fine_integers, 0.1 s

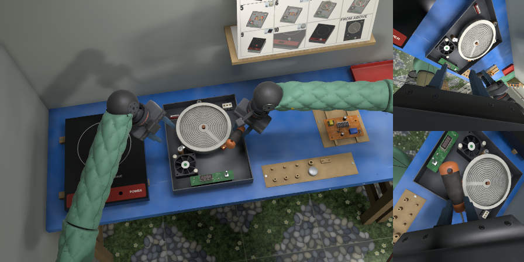R 713 58 153, 4 35 -94, 75 61 26, 26. L 732 307 248, -5 -44 -90, 45 -81 38, 52. Base. Camera 105 317 1415, 46 -8 -89, -26 -96 -5
71271,5807,15261,-12416,-27192,-5192,2647,73154,30652,24788,26309,6026,-2120,5190,0,0,0

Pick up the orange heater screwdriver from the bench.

71015,7660,16127,-14097,-25572,-6071,62,72573,28769,25781,25919,3852,-1906,5189,4,2,1
